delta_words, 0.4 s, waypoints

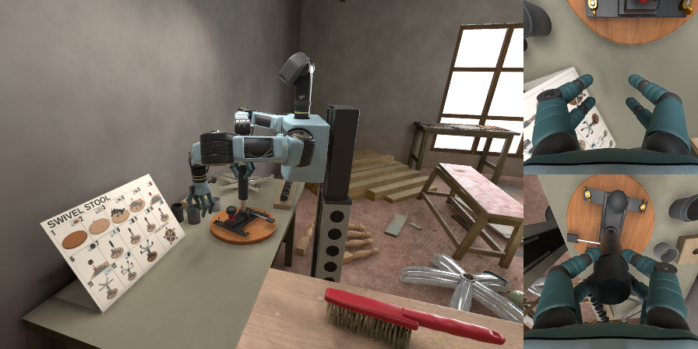R -77 399 1109, 0 100 2, -91 0 41, 25, tips 21 -19 129, 19 22 130, -19 22 131, -19 -21 131. L -243 509 965, 0 100 0, 81 0 -58, 46, tips 19 31 131, 19 -31 131, -19 -31 131, -19 31 131. Base. Camera 670, 1 34 94, 100 -2 0

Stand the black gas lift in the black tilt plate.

R up 2 tipaway 0 open 24t499486501i500513500m500513500r500487500 L right 0t500500500i500500500m500500500r500500500 B500500500
